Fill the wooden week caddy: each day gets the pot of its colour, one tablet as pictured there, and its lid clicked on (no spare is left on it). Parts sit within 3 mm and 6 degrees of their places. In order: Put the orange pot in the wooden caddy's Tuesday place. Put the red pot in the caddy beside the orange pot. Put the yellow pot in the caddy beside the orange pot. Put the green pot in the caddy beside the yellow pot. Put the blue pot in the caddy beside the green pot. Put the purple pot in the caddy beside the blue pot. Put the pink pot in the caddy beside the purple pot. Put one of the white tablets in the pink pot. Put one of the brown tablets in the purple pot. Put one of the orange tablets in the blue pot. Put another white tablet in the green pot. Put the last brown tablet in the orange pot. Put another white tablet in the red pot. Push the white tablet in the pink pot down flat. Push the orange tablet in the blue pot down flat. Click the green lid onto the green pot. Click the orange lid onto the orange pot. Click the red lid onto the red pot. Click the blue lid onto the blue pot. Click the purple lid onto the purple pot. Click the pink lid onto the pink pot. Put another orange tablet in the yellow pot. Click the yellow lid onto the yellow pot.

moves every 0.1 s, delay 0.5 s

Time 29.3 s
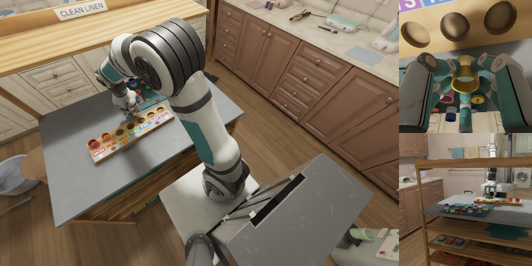C558 R411651373491597522412482544033t500474646i525492646m515519646r486520646l477492646e488540306

R495499486
R499499495
hold
hold
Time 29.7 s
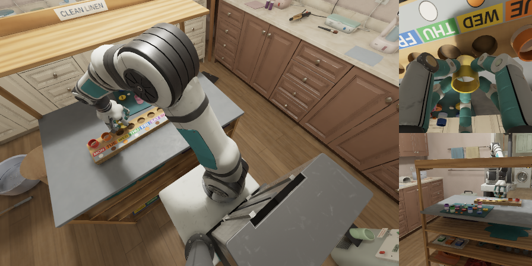C558 R403651354493597522415483550033t500474646i525492646m515519646r486520646l477492646e486539300

R502503501499500499500
R502507501498500499500
R501509501
R501508501t500509496i489503495m491491494l511504494
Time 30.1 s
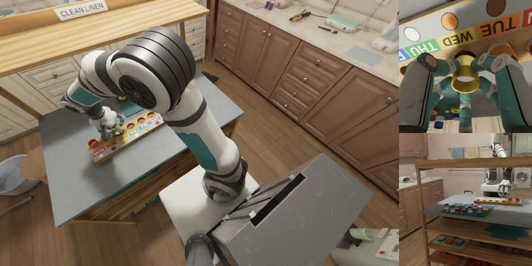C558 R400651349493597522417483552033t500474646i525492646m515519646r486520646l477492646e486539299

R502505500
hold
R501499499500500500500
hold
